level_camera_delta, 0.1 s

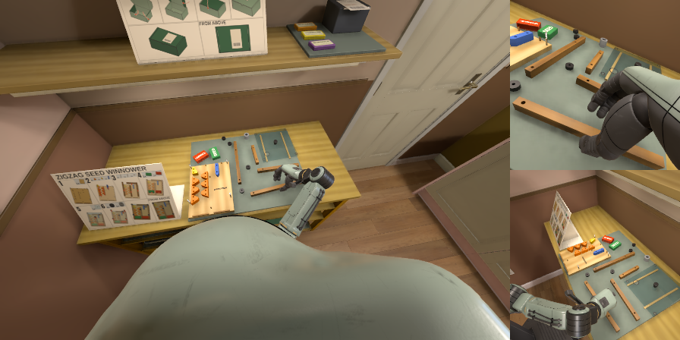R 126 764 421, -33 94 -9, -27 0 96, 43, tips 20 24 149, 31 86 150, 8 86 150, -13 48 79. Base. Head -20 57. Camera 830, 0 84 55, 100 0 0

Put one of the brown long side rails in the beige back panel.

R500500500500500500496t500503500i500499500m500499500r500500500 B500500500
